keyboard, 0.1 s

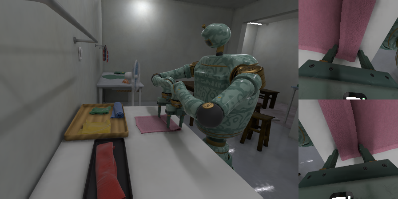R 123 366 978, -2 100 -2, -97 -2 -23, 65. L 163 367 824, -1 100 1, 97 1 23, 65. Base. Camera 386, 1 26 97, 100 -6 0

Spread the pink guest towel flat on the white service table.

R> a1 f1 x3 L> r1 x3
